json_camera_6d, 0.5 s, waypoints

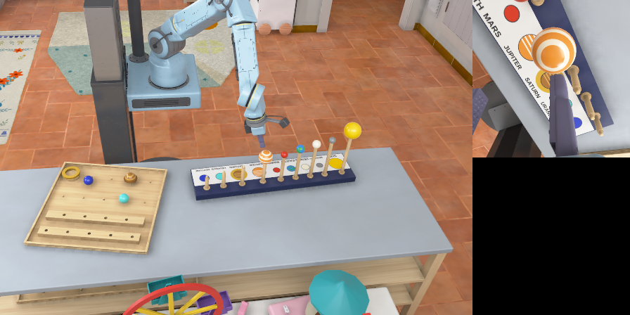R 87 -49 1599, 21 76 62, -5 64 -76, 61. Camera 1199, 5 -76 -65
{"arm": {"position": [0.087, -0.049, 1.599], "rotation": [0.975, -0.131, -0.178, -0.053, 0.642, -0.765], "gripper": 0.061}}

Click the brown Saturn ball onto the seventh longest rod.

{"arm": {"position": [-0.095, -0.020, 1.605], "rotation": [0.927, -0.252, -0.278, -0.056, 0.641, -0.766], "gripper": 0.061}}
